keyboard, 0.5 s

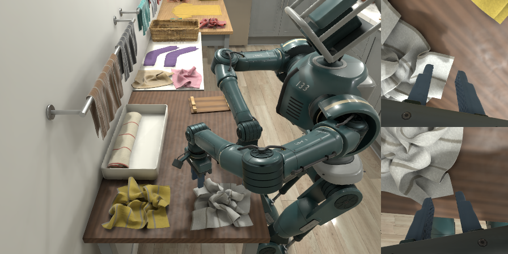R 173 763 701, 0 100 -1, -31 0 95, 33. L 13 763 691, 0 100 -2, -45 1 89, 33. Base. Camera 819, -1 61 80, 100 2 0

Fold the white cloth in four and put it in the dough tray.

R> d1 f28 e1 L> d1 f28 w1 e3
